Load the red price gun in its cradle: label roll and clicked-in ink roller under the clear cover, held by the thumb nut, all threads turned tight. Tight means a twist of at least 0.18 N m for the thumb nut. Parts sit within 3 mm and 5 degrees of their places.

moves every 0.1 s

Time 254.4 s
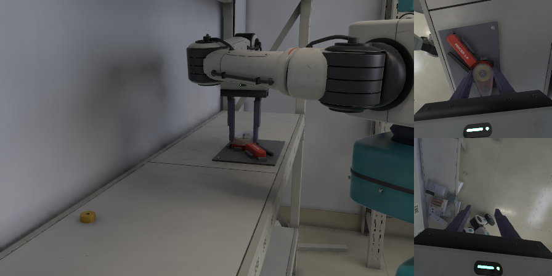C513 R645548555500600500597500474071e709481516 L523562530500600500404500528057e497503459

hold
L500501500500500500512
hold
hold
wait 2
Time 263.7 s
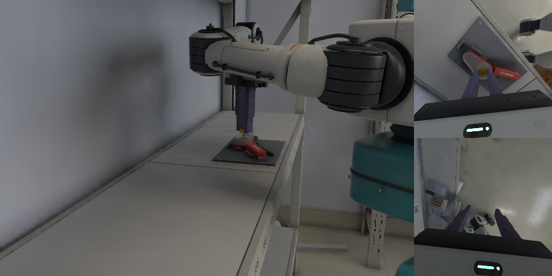C513 R645548555500600500597500474071e709481516 L523555530500600500559500420023e498498460

L499501499
L499502499
L499503499
L500504500
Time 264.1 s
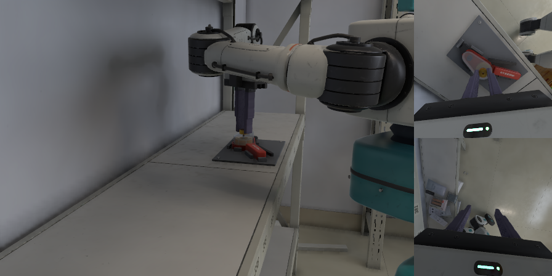C513 R645548555500600500597500474071e709481516 L523556530500600500559500420023e498498459

L500504500
L500503500
hold
hold
L500503500500525500500
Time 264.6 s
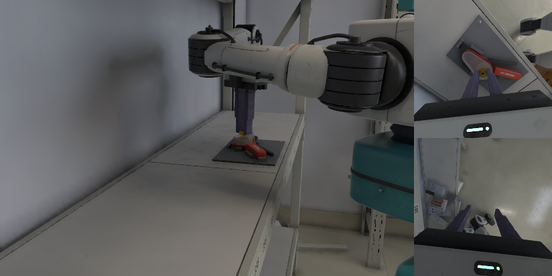C513 R645548555500600500597500474071e709481516 L523556530500600500556500417023e498499459

L500503500500549500500
L500503500500558500500
L500503500500559500500
L500503500500559500500
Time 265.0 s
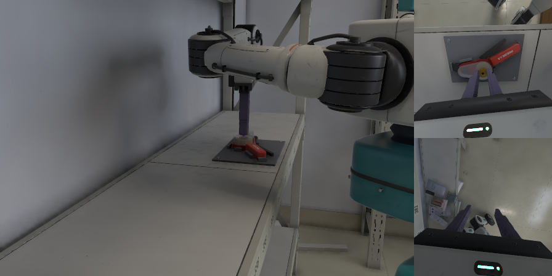C513 R645548555500600500597500474071e709481516 L523556530500600500473500404023e498499459

L500503500500559500500
L500503500500559500500
L500503500500559500500
L500503500500559500500
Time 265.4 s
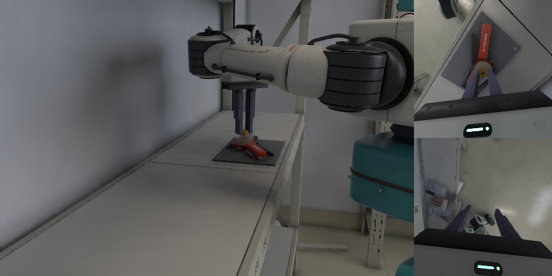C513 R645548555500600500597500474071e709481516 L523556530500600500408500460023e498499459

L500503500500559500500
L500503500500559500500
L500503500500559501500
L500503500500559501500
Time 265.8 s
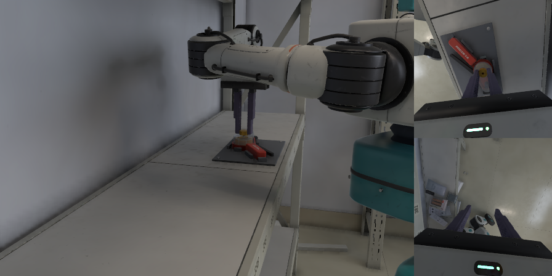C513 R645548555500600500597500474071e709481516 L523556530500600501411499546023e498500459

L500503500499559500500
L500503500499559500500
L500503500500558500500
L500503500500558500500
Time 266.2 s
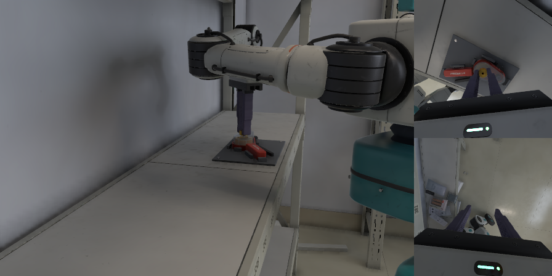C513 R645548555500600500597500474071e709481516 L523557530500600500478500598023e498500459

L500502500500559500500
L500502500500559500500
L500502500500559501500
L500502500500559501500
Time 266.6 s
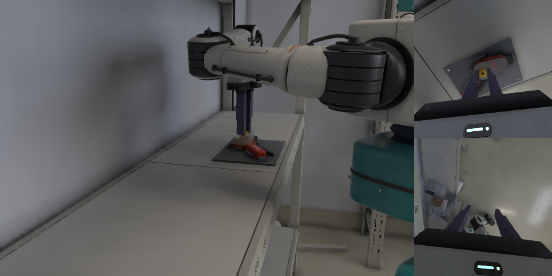C513 R645548555500600500597500474071e709481516 L523557530500600500562500579023e498500459

L500501500500559500500
L500501500499559500500
L500501500499555501500
L500501500500534500500
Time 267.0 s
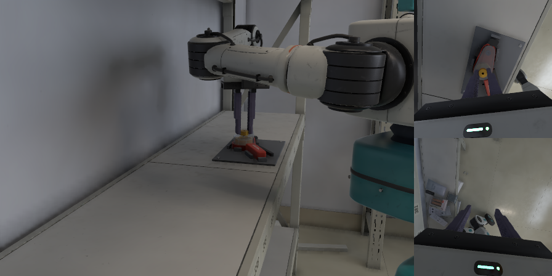C513 R645548555500600500597500474071e709481516 L523557530500600500600500508023e498500460

L500501500500512500500
hold
hold
L500501500500500500513
hold
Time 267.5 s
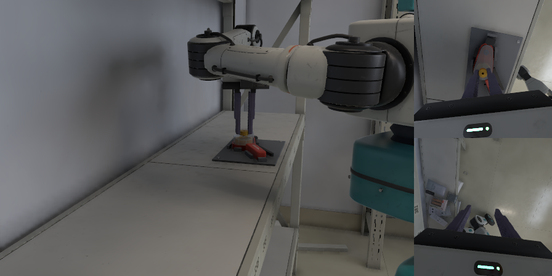C513 R645548555500600500597500474071e709481516 L523557530500600500600500504023e498500460

hold
hold
L500499500500496500500
L500499500500475500500
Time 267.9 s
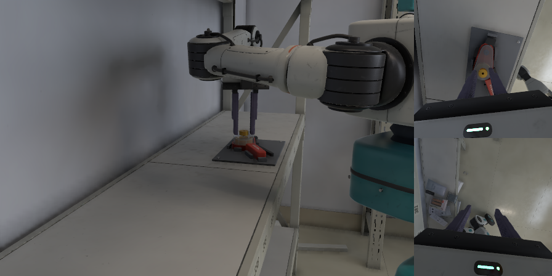C513 R645548555500600500597500474071e709481516 L523557530500600500600500506036e498500460

L500500500500453500500
L500500500500443500500
L500500500500441500500
L500500500500441500500
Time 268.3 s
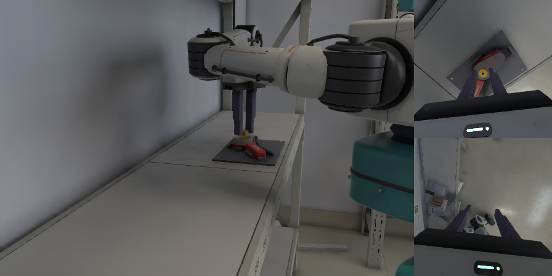C513 R645548555500600500597500474071e709481516 L523557530500600500566500575036e498500460

L500500500500441500500
L500500500500441500500
L500500500500441500500
L500500500501441500500
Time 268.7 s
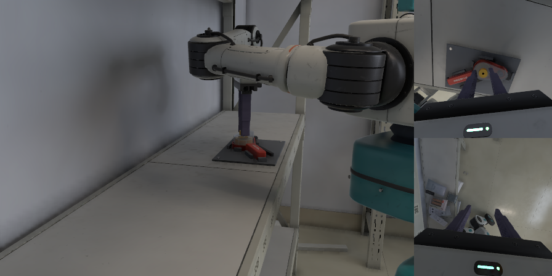C513 R645548555500600500597500474071e709481516 L523557530500600500482500598036e498500460

L500499500501441500500
L500499500500441500500
L500500501500441500500
L500501501500441500500
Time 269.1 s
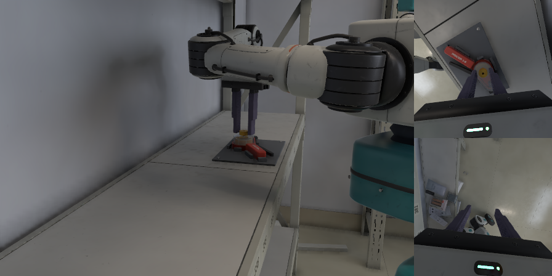C513 R645548555500600500597500474071e709481516 L523557530500600500412500548036e498500460

L500500500500441500500
L500500500501441500500
L500500500501441500500
L500500500500441500500
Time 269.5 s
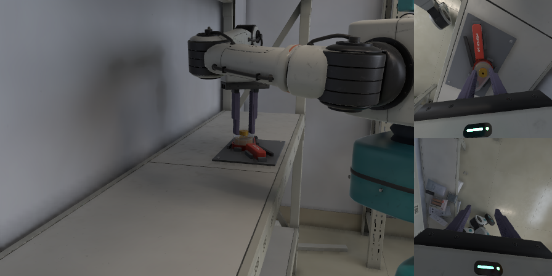C513 R645548555500600500597500474071e709481516 L523557530500600500408500461036e498500459

L500500500500441500500
L500500500500441500500
L500500500500441500500
L500500500500441500500
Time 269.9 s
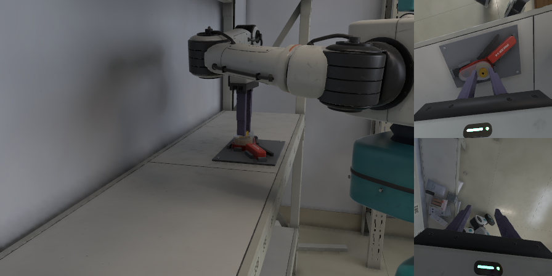C513 R645548555500600500597500474071e709481516 L523557530500600500473500404036e498499460

L500499500500441500500
L500499499500441500500
L500500499500445500500
L500500500500465500500
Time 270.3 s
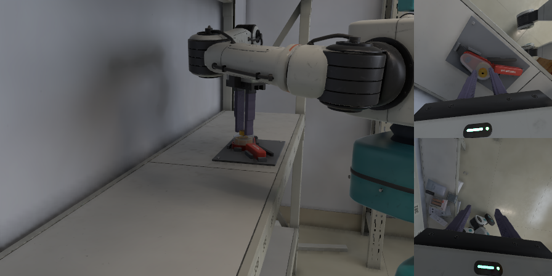C513 R645548555500600500597500474071e709481516 L523556530500600500557500418036e498499459

hold
hold
hold
L500500500500500500464
hold
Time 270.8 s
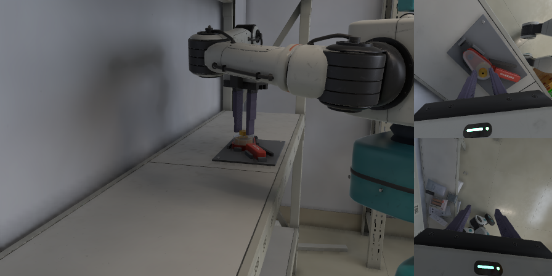C513 R645548555500600500597500474071e709481516 L523556530500600500565500424036e498499460

hold
hold
hold
hold
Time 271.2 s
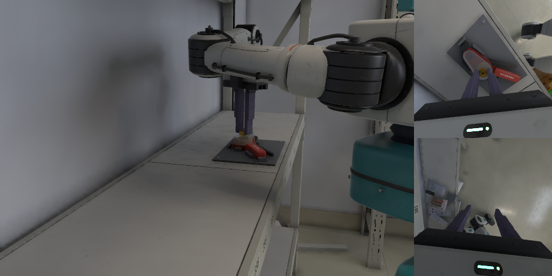C513 R645548555500600500597500474071e709481516 L523556530500600500565500424023e498499460

L500500500500514500500
L500501500500537500500
L500501500500553500500
L500501500500558500500
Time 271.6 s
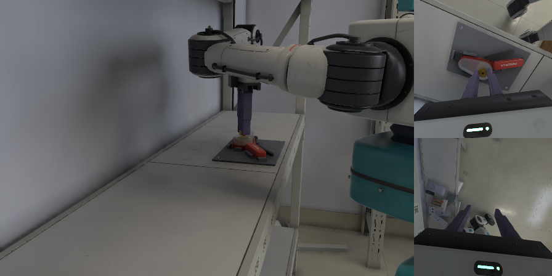C513 R645548555500600500597500474071e709481516 L523556530500600500512500401023e498499460

L500501500500559500500
L500501500500559500500
L500501500500559500500
L500501500500559500500
